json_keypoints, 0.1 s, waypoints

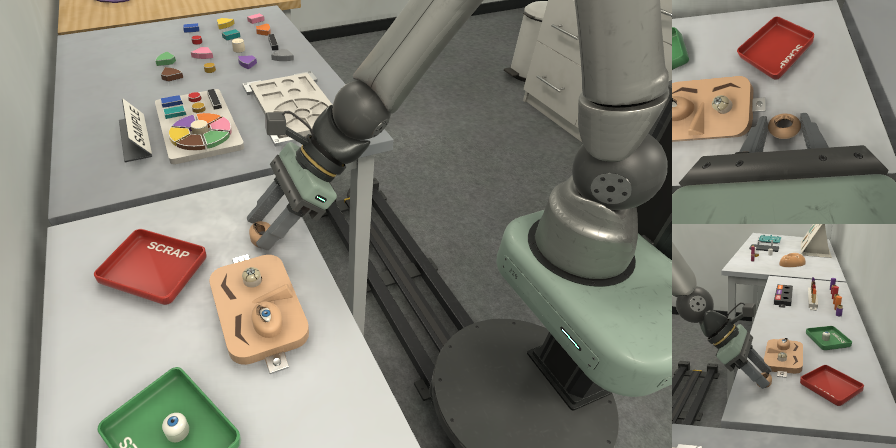R 529 -148 19, 69 0 -72, 0 -100 0, 47. Camera 619 379 513, -27 -68 -68, -93 37 0
{"arm": {"points": [445.9, -148.6, 105.6, 529.0, -115.1, 19.1, 529.1, -181.8, 19.0]}}

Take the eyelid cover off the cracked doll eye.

{"arm": {"points": [446.5, -147.2, 103.8, 529.8, -108.2, 17.2, 529.2, -186.8, 17.0]}}
